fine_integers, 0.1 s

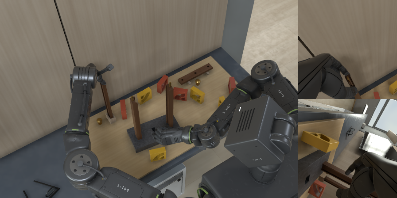R 460 64 128, 93 6 -37, -6 100 0, 21, tips 12 16 104, 13 62 105, 5 36 62, -8 34 56, -18 33 50. L 677 167 276, -1 -37 -93, -100 2 0, 13, tips 13 -22 105, 13 -57 105, 5 -36 61, -8 -34 55, -18 -33 50. Base. Camera -170 422 1304, 53 -27 -80, -52 -85 -5
45956,6367,12800,-608,19506,428,2097,1221,1580,10427,1254,6225,10521,536,3648,6232,-816,3363,5553,-1802,3273,5033,67664,16726,27581,19927,-20292,3844,1254,1260,-2170,10465,1274,-5740,10516,487,-3630,6120,-843,-3354,5468,-1821,-3291,4956,0,0,0

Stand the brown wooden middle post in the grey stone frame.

45950,6368,12805,-609,19506,429,2119,1235,1563,10429,1247,6272,10509,534,3650,6243,-855,3401,5520,-1772,3343,5012,67714,16756,28588,19927,-20291,3844,0,1363,-3667,10065,1476,-4287,10114,483,-3628,5879,-843,-3353,5202,-1712,-3277,4755,1,-5,2
